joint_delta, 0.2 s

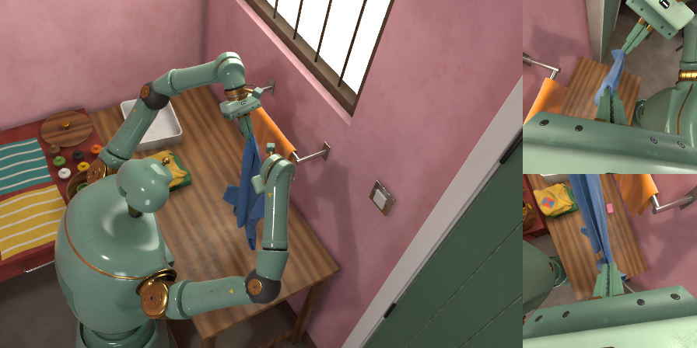R joints 143 34 -80 83 -98 119 -62, 487 -118 504, 22 40 -89, 97 -15 18, 2. L joints 153 17 -94 55 -73 115 -66, 496 34 573, 8 -57 -82, -99 -14 0, 3. Torso joints 221. Base. Camera -95 -833 1672, 39 51 -77, 87 -49 12

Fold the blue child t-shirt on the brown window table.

R498500500497505500473498 L502498499494499505496498 B500500500
